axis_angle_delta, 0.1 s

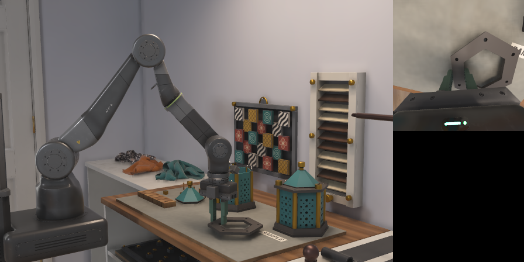R 476 -273 863, 0 0 -100, 39 -92 0, 27. Base. Camera -364 -1486 1325, 53 84 -12, 85 -53 -1

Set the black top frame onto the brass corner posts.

position: 0.7 0.7 4.2; rotation: -0.56 -0.02 -0.83 0.6; gripper: 1.9
base: 0.0 0.0 0.0
